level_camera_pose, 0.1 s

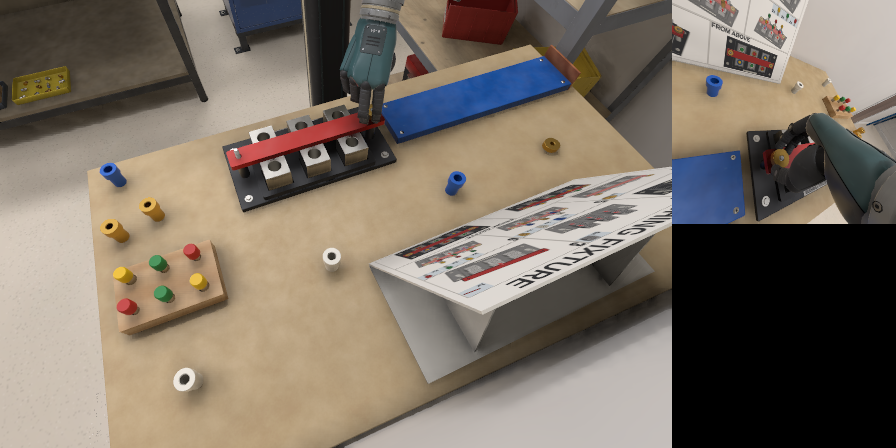R 68 455 466, 2 100 0, -28 1 -96, 22, tips 15 28 124, 23 64 125, 6 65 125, -10 43 56, -22 42 51. Base. Camera 1386, 0 89 46, 100 0 0
R517614366502600500472501404022t500500500i500500500m500500500r500500500l500500500 B500500500

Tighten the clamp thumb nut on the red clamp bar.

R517614366501600500433501426007t503522493i498490497m500491497l501499501
